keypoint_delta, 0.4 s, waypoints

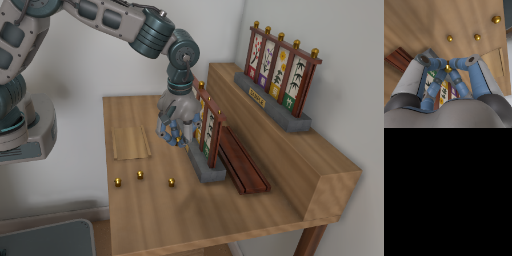R 3 436 684, 4 99 16, -48 -12 87, 14, tips 0 -16 156, 17 0 157, 0 16 157, -16 0 157. Base. Camera 595, 5 50 86, 100 -9 0

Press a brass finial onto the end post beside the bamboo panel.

R543426524503498503531501485t500520488i469500479m500468478r530500479 B500500500
